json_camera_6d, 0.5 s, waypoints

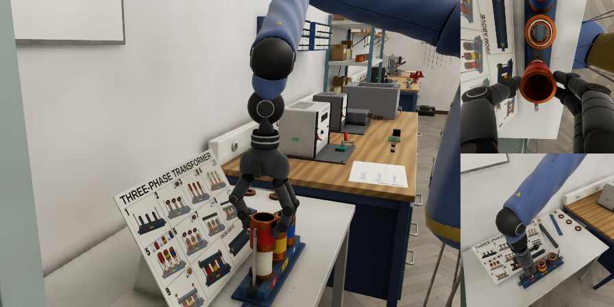R 73 156 925, 0 97 26, 91 11 -40, 51, tips 0 -37 176, 15 37 178, -15 36 178. Base. Camera 551, 1 -97 -26
{"arm": {"position": [0.073, 0.156, 0.925], "rotation": [0.414, -0.231, 0.880, 0.910, 0.109, -0.399], "gripper": 0.051, "thumb": [0.000, -0.037, 0.176], "index": [0.015, 0.037, 0.178], "middle": [-0.015, 0.036, 0.178]}, "base": [0.000, 0.000, 0.000]}

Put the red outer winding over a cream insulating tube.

{"arm": {"position": [0.072, 0.214, 0.941], "rotation": [0.414, -0.224, 0.882, 0.910, 0.113, -0.398], "gripper": 0.035, "thumb": [0.000, -0.021, 0.172], "index": [0.015, 0.024, 0.175], "middle": [-0.015, 0.024, 0.175]}, "base": [-0.001, 0.000, 0.000]}
